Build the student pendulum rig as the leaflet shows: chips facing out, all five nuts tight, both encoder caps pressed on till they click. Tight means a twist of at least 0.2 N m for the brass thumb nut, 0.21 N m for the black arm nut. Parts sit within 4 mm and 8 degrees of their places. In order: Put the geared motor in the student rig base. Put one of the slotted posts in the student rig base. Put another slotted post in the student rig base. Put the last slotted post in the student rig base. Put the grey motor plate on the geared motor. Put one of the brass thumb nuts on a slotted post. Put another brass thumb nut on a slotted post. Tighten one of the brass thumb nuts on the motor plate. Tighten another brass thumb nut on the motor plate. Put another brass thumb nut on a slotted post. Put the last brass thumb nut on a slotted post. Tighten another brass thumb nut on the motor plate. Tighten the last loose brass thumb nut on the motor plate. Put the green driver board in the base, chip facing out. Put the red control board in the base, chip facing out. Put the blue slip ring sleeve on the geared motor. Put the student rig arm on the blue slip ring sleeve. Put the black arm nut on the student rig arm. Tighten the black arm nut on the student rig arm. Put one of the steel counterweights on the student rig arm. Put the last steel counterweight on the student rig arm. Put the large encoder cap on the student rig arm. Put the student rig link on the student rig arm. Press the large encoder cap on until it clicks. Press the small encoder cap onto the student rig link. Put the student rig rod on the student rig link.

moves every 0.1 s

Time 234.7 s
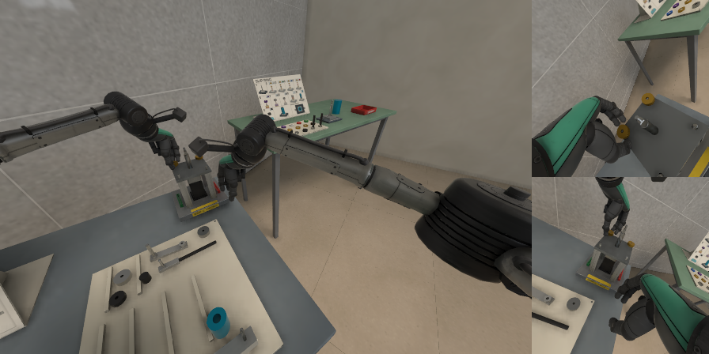C535 R472577344484598492453500588035t515522624i524572626m506571625r490540566l479539559e564545284 L421573375501600499524499403032t515477624i524429625m507429625r490460566l479461560e392528273 E506521

L500499500500485500500
L500500499500485500500
L500499499500485500500
L500499500500487501500e507494505
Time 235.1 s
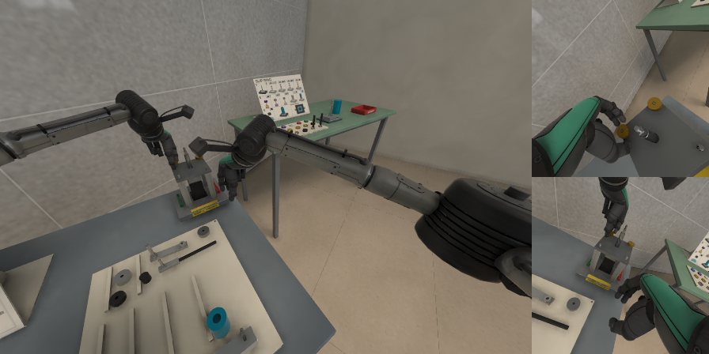C535 R472578344484598492453500588035t515522624i524572626m506571625r490540566l479539559e564545284 L421573375501600499545499411032t515477624i524429625m507429625r490460566l479461560e394528275 E506521

L500499500500494501500
L501499500500502500500
L500501499499504500500
hold
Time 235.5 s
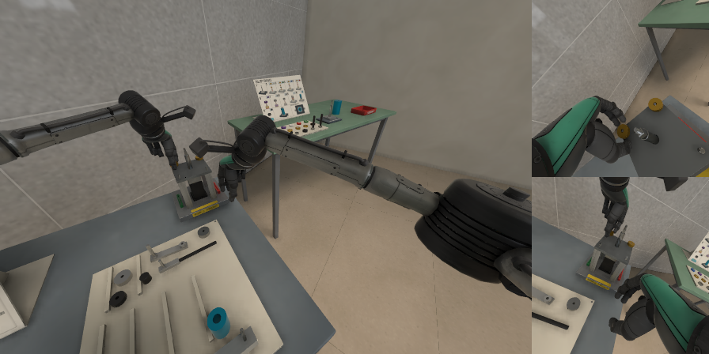C535 R472578344484598492453500588035t515522624i524572626m506571625r490540566l479539559e564545284 L421573375500600499545499411032t515477624i524429625m507429625r490460566l479461560e395527276 E506521

hold
hold
Lt500496500i500504500m500505500
L500499500500501500500
Lt500496500i500504500m500505500
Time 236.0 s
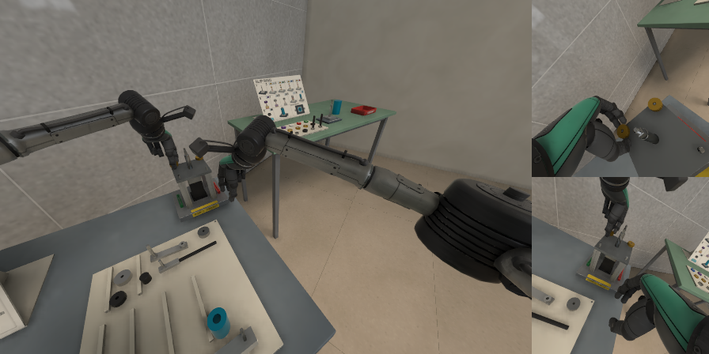C535 R472578344484598492453500588035t515522624i524572626m506571625r490540566l479539559e564545284 L421573375500600498544499410025t515474624i524433625m507433625r490460566l479461560e395527276 E506521

L500500500500501500500t500497500i500504500m500505500
L500500499500502500500t500497500i500504500m500505500
Lt500497500i500504500m500499500
Lt500497500i500505500
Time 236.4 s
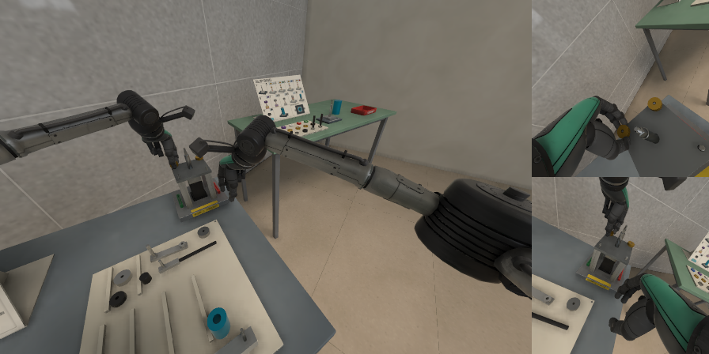C535 R472578344484598492453500588035t515522624i524572626m506571625r490540566l479539559e564545284 L421573375500600499542499409020t515471624i524436626m507434626r490460566l479461560e395527275 E506521

Lt500496499i499503499m499505498
Lt501483495i498509497m499513496r500500497l500500498
Lt502480493i498510496
L500499499500501500500t503475490i498513495m500514494r500500497l501500497
L500499499500507500500t503472488i498514494m500515493r500500497
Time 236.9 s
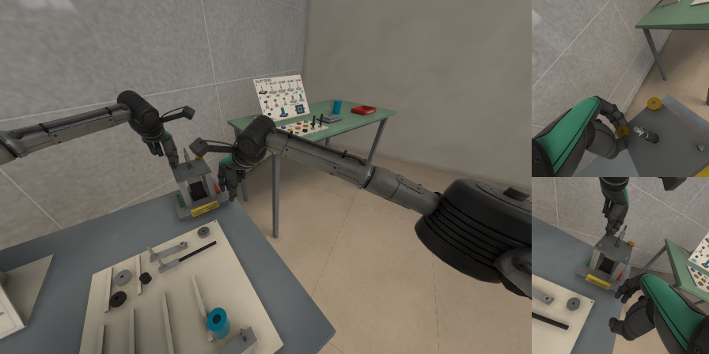C535 R472578344484598492453500588035t515522624i524572626m506571625r490540566l479539559e564545284 L421573375500600498542499409016t516468624i524438625m506436625r490460563l479461557e395527275 E506521

L500499499501513500500t502475490i498513496m499514494r500500497l501499498
L500499499501515499500t502471488i497515495m499516493r500500497l500500498
L500499500500513499500t501475489i498513495m499514494r500500497l500500498
L500499500500507500500t500476490i498514495l500500498
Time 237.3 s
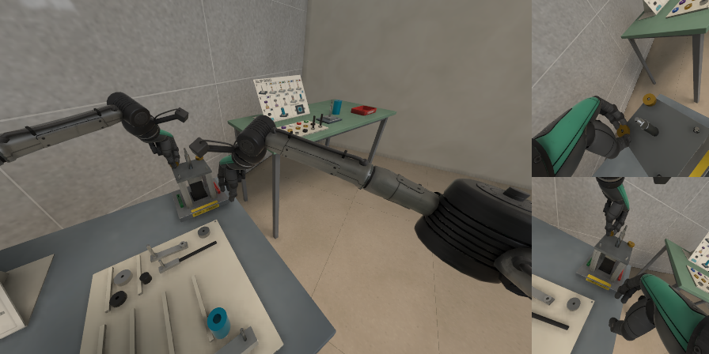C535 R472578344484598492453500588035t515522624i524572626m506571625r490540566l479539559e564545284 L421573375500600499524499403015t518468624i523438625m506437625r490460560l479460555e392528273 E506521

Lt499472488i498516494m499514494r500499497l500499498
Lt499468485i497517493m500516493l500499498
Lt499467484i497518493m500517492l500499498
L500499500500502500500r499499499
